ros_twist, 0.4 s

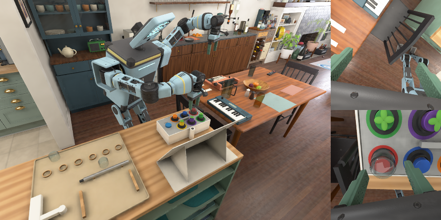R 520 31 135, 0 0 -100, -16 -99 0, 63. L 425 441 389, 0 0 -100, 0 -100 0, 110. Base. Camera 899 -831 756, -47 66 -58, 81 59 1

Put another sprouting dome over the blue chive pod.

right_twist: {linear: {x: -0.066, y: -0.210, z: 0.023}, angular: {x: 0.00, y: 0.01, z: -0.04}}
right_gripper: {position: 0.063}
left_twist: {linear: {x: 0.000, y: 0.000, z: 0.000}, angular: {x: 0.00, y: 0.00, z: 0.00}}
left_gripper: {position: 0.110}
cmd_vel: {linear: {x: 0.000, y: 0.000}, angular: {z: 0.000}}
